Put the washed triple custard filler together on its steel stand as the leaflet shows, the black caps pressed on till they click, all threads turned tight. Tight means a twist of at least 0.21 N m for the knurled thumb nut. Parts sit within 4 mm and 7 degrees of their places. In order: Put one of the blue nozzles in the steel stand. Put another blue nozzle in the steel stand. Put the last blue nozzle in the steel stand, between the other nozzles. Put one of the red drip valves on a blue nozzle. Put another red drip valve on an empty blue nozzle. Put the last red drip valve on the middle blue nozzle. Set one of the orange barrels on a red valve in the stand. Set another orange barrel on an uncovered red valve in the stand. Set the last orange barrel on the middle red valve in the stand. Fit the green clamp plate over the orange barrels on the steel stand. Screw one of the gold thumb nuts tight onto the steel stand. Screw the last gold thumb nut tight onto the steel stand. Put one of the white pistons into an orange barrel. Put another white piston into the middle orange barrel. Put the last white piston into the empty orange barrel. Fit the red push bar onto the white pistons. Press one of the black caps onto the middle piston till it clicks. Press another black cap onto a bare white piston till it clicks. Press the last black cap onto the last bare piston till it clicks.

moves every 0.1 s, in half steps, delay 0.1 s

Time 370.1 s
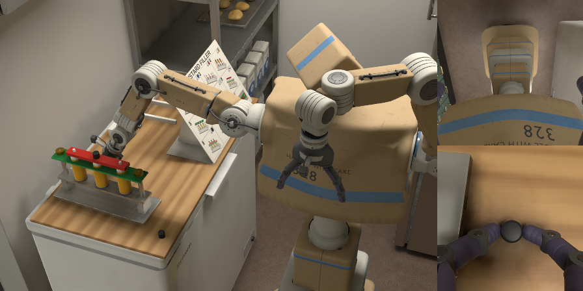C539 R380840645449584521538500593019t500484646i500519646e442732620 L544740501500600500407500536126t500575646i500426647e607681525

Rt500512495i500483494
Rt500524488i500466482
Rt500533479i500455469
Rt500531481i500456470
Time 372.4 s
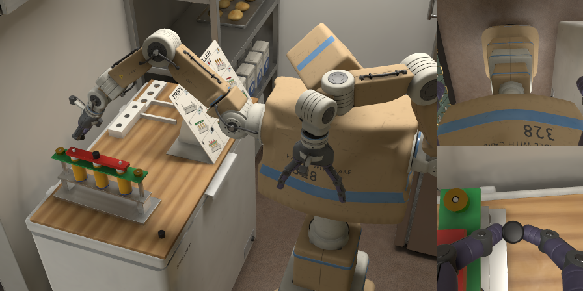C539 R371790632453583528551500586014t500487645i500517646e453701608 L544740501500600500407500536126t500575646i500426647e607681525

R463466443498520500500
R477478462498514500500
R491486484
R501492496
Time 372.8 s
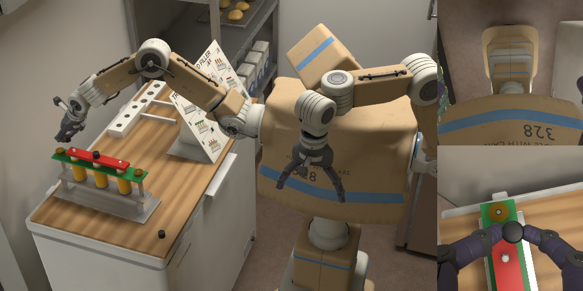C539 R365785623456584533560500580014t500487645i500517646e449702600 L544740501500600500407500536126t500575646i500426647e607681525

hold
hold
R510500494
R517502487
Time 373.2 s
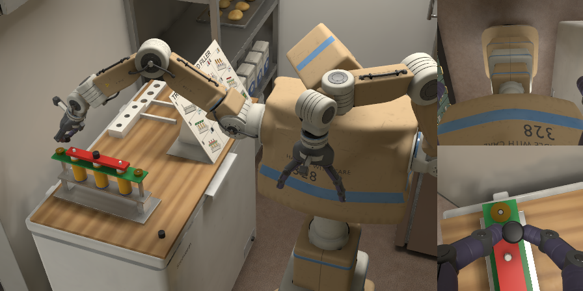C539 R366785622456584533560500580014t500487645i500517646e449702599 L544740501500600500407500536126t500575646i500426647e607681525

R524504483
R525508481
R522512484
R514512491
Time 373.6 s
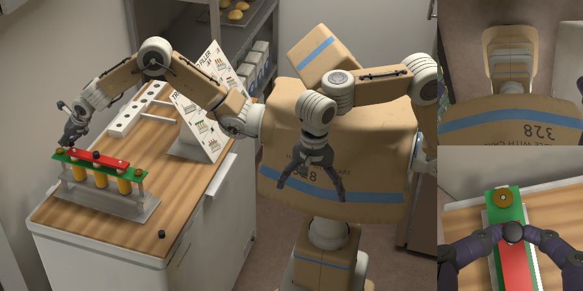C539 R370788619456584533560500580014t500487645i500517646e450700599 L544740501500600500407500536126t500575646i500426647e607681525

hold
Ri500454468
hold
hold
R504504501
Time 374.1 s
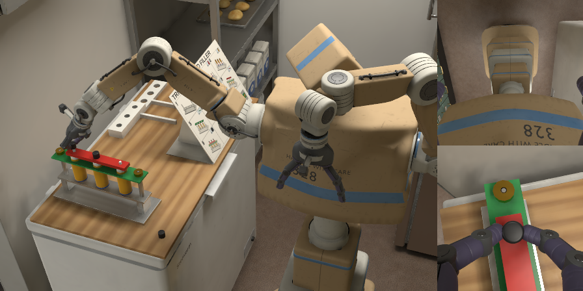C539 R370789618456584533560500580014t500487645i500517646e450700599 L544740501500600500407500536126t500575646i500426647e607681525

R506512499
R506518501
R504518501
R502516500
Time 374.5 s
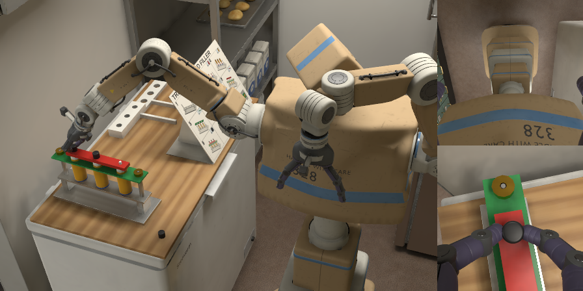C539 R370792618456584533560500580014t500487645i500517646e449702599 L544740501500600500407500536126t500575646i500426647e607681525

R504516501
R504516501500500498500
hold
hold
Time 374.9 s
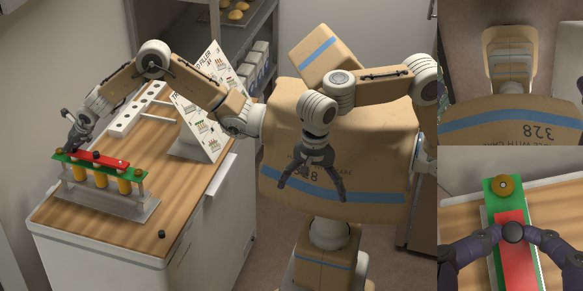C539 R371793618455583534560500580014t500487645i500517645e448703599 L544740501500600500407500536126t500575646i500426647e606681525

R503514503
R503512503
R504506501
R504498501
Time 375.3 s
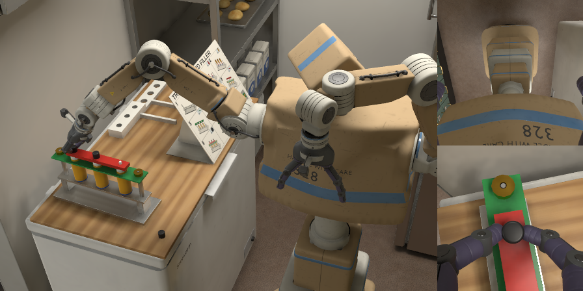C539 R370793618456583534560500580014t500487645i500517645e448703599 L544740501500600500407500536126t500575646i500426647e606681525

R504492501
R504486501
hold
hold
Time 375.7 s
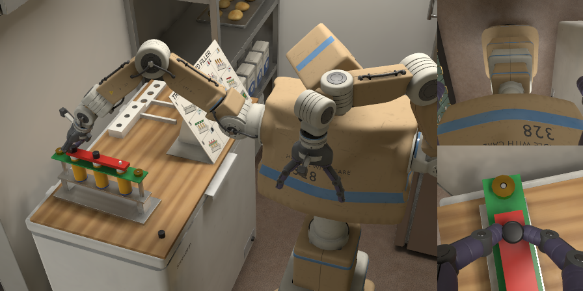C539 R370792618457584533560499580014t500487645i500517646e449702599 L544740501500600500407500536126t500575646i500426647e607681525

hold
hold
hold
R503502503
R503506503t500529483
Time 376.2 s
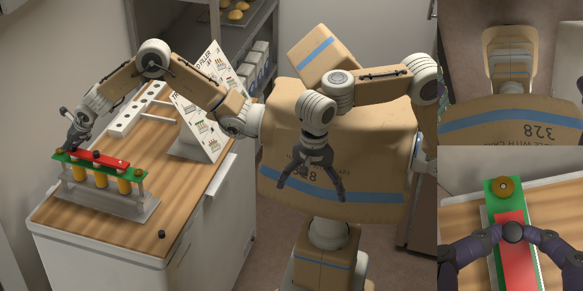C539 R371792618456584533560499580014t500487645i500517646e449702599 L544740501500600500407500536126t500575646i500426647e607681525

R504506501
hold
hold
hold
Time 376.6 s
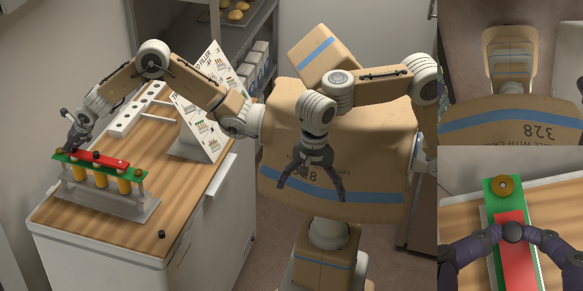C539 R371792618456583533560499580014t500487645i500517646e449702599 L544740501500600500407500536126t500575646i500426647e607681525

Rt500516493i500473487
Rt500499500i500499500
Rt500498500i500502500
Rt500496500i500504500
Rt500497500i500504500
hold
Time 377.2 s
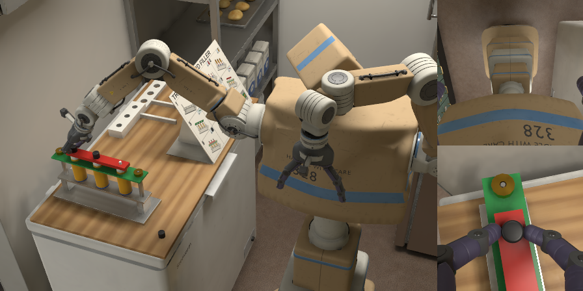C539 R371793618456584533560499580022t500482645i500521646e449702599 L544740501500600500407500536126t500575646i500426647e607681525

Rt500497500i500501500
Rt500496500
hold
Rt500497501
Ri500501501
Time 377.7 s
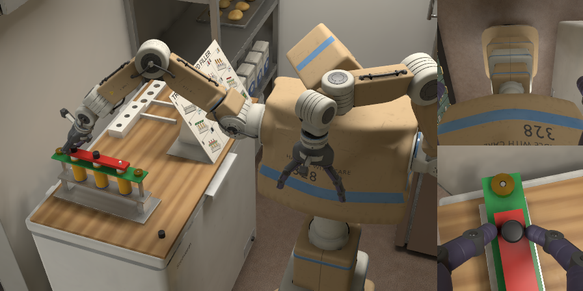C539 R371793618456584533560500580029t500477646i500523646e449702599 L544740501500600500407500536126t500575646i500426647e607681525

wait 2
R504476501t500497500i500502500
R504452501
R502426500
R502410498500498500500i500501500
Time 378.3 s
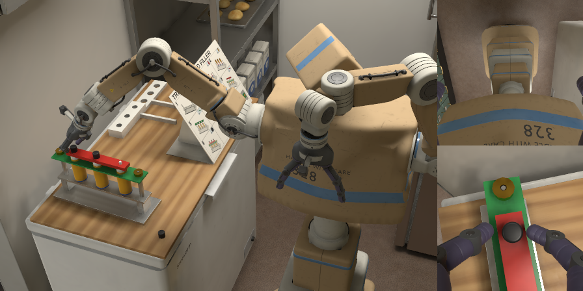C539 R371787618456584533560500580034t500474646i500525647e452698598 L544740501500600500407500536126t500575646i500426647e607681525

R504400493498494498500e527470500
R503402486497490495500e522480511
R501424478493484492500e512492513
R501456467492478488500e498504508
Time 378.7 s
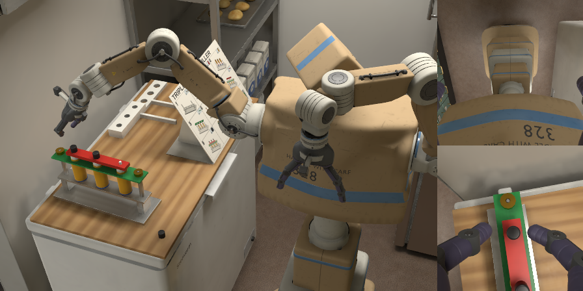C539 R371768615456585529555500583035t500474646i500525647e458693600 L544740501500600500407500536126t500575646i500426647e607681525

R499490457493472486500e486514507
R500522451493468484500
R509542447494466482500
R522550445492466482500
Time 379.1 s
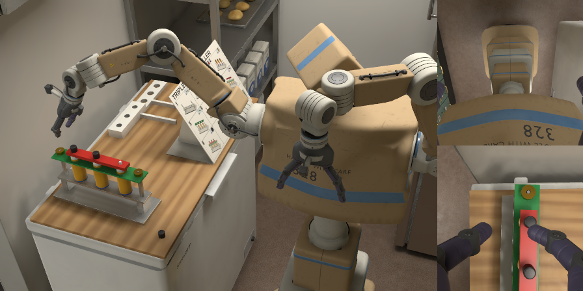C539 R370768606461591516537499593035t500474646i500525647e455696601 L544740501500600500407500536126t500575646i500426647e607681525

R539552445494466482500
R557554445496466481500
R573552446496466481500
R583550448496468481500
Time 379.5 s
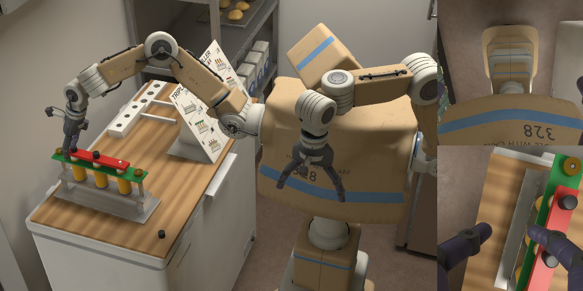C539 R379780594471596505513499599035t500474646i500525647e455696603 L544740501500600500407500536126t500575646i500426647e607681525

R590546452498470483500e504506529
R596542453499474484500e499516541
R599538458499476485500e500516537
R601536460501476486500e497518532
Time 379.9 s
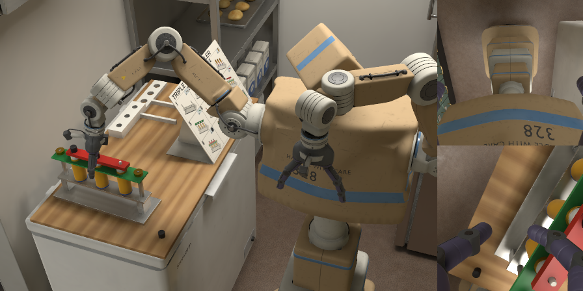C539 R398790583482598499492500600035t500474646i500525647e457697610 L544740501500600500407500536126t500575646i500426647e607681525

R600536462501478486500e493516521
R603538461503478486500e490514508
R598544464503480488500e484514497
R593554467503482488500e476520489
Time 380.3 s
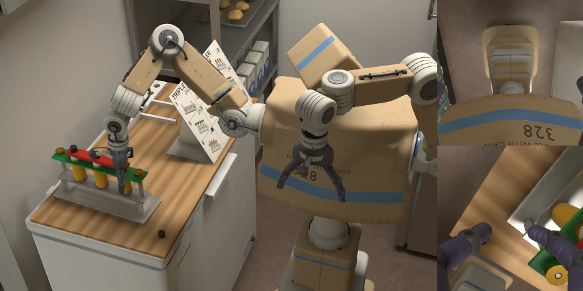C539 R419799575491600499476499597035t500474646i500525647e456700613 L544740501500600500407500536126t500575646i500426647e607681525

R584566469503482488500
R578576472502484490500
R562586477502488492500
R547592483501490494500
